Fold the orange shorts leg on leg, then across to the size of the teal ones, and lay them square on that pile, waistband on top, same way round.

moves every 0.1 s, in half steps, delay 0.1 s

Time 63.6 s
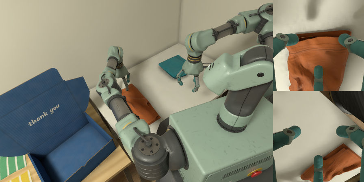C545 R552651405500600500426500433068t500458647i536521647m464521647e621579412 L460683448504600495553502585075t500546646i539477647m461478646e456625379

L506512499498488502500
L504504498500494500500
hold
hold
hold
hold
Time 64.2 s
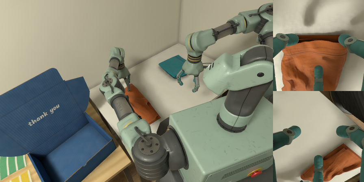C545 R552651405500600500426500433068t500458647i536521647m464521647e621579412 L461685448504600495548503588075t500546646i539477647m461478646e460626380

hold
L499496494
hold
hold
L501498494
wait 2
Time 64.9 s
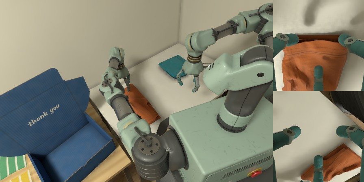C545 R552651405500600500426500433068t500458647i536521647m464521647e621579412 L461685448504600495548503588075t500546646i539477647m461478646e459626380

hold
L502502496
L502506496
L502512496
L502514496
L501514494
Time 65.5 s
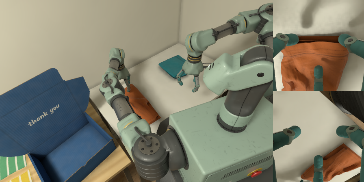C545 R552651405500600500426500433068t500458647i536521647m464521647e621579412 L461687448504600495548503588075t500546646i539477647m461478646e459626380

L501512494
hold
L500502496
hold
hold
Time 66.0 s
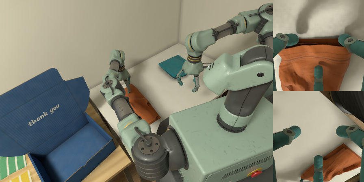C545 R552651405500600500426500433068t500458647i536521647m464521647e621579412 L461689448504600495548503588075t500546646i539477647m461478646e460628380

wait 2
L501500494
L501502494
L501506494
L501506494
L501508494
